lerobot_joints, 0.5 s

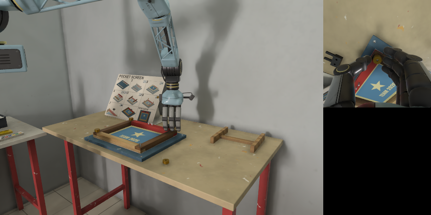R joints 33 75 45 92 108 -48 -5, 752 -37 69, -2 -3 -100, -64 -77 3, 31, tips 0 -28 175, 30 26 178, 0 27 178, -30 26 178. Torso joints 777. Camera 168 -948 433, 48 84 -25, 86 -50 -2
{"j1.pos": 33.3, "j2.pos": 75.4, "j3.pos": 45.2, "j4.pos": 92.2, "j5.pos": 107.7, "j6.pos": -48.2, "j7.pos": -4.5, "grip.pos": 20, "thumb_x.pos": 0.0, "thumb_y.pos": -27.6, "thumb_z.pos": 175.4, "index_x.pos": 30.3, "index_y.pos": 25.6, "index_z.pos": 177.9, "middle_x.pos": 0.0, "middle_y.pos": 26.5, "middle_z.pos": 178.3, "ring_x.pos": -30.3, "ring_y.pos": 25.7, "ring_z.pos": 177.8, "t1.pos": 777.4}

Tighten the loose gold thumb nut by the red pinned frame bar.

{"j1.pos": 36.0, "j2.pos": 77.5, "j3.pos": 49.1, "j4.pos": 93.5, "j5.pos": 102.0, "j6.pos": -50.6, "j7.pos": -52.5, "grip.pos": 21, "thumb_x.pos": 0.0, "thumb_y.pos": -28.5, "thumb_z.pos": 175.4, "index_x.pos": 30.3, "index_y.pos": 25.2, "index_z.pos": 178.0, "middle_x.pos": 0.0, "middle_y.pos": 26.5, "middle_z.pos": 177.7, "ring_x.pos": -30.3, "ring_y.pos": 25.8, "ring_z.pos": 177.7, "t1.pos": 777.4}
